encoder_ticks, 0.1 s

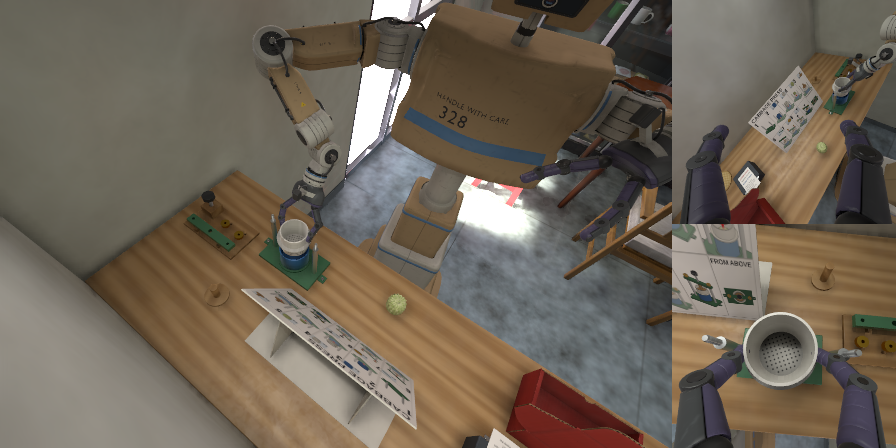R joints 90 55 -123 122 -44 -48 -120, 409 -338 158, 55 -6 -83, -11 -99 0, 72, tips 0 -49 146, 0 40 146. L joints 104 45 -48 124 -82 6 -159, 406 128 559, 54 -61 -58, -83 -49 -26, 126, tips 0 75 146, 0 -74 147. Torso joints 673. Base. Camera 852 -72 902, -56 -19 -81, -43 90 9
3067,2676,650,3442,1547,1499,679,72,0,-49,146,0,40,146,3234,2556,1506,3460,1110,2115,244,126,0,75,146,0,-74,147,673,0,0,2048

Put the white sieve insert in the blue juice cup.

3048,2678,646,3432,1585,1487,648,57,0,-34,145,0,20,143,3234,2556,1506,3460,1110,2115,244,126,0,75,146,0,-74,147,673,0,0,2048
